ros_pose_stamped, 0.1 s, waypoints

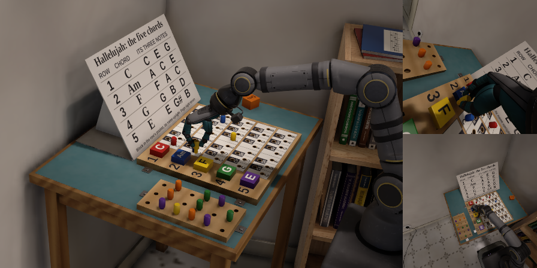R 573 83 87, 1 1 -100, 94 34 1, 9, tips 13 27 104, 20 49 105, 5 49 105. Base. Camera 45 1283 918, 34 -78 -52, -90 -43 7
pose: {position: {x: 0.5732, y: 0.0834, z: 0.0874}, orientation: {x: 0.574, y: 0.819, z: 0.005, w: 0.001}}
gripper: {position: 0.0089}
thumb: {thumb_x: 0.0130, thumb_y: 0.0275, thumb_z: 0.1038}
index: {index_x: 0.0198, index_y: 0.0487, index_z: 0.1047}
middle: {middle_x: 0.0047, middle_y: 0.0493, middle_z: 0.1048}
base: {forward: 0.0000, left: 0.0000, turn_left: 0.000}

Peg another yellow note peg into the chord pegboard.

pose: {position: {x: 0.5533, y: -0.0346, z: 0.0876}, orientation: {x: 0.681, y: 0.733, z: 0.002, w: -0.001}}
gripper: {position: 0.0000}
thumb: {thumb_x: 0.0138, thumb_y: 0.0363, thumb_z: 0.1012}
index: {index_x: 0.0189, index_y: 0.0441, index_z: 0.1031}
middle: {middle_x: 0.0055, middle_y: 0.0459, middle_z: 0.1034}
base: {forward: -0.0001, left: 0.0000, turn_left: 0.000}
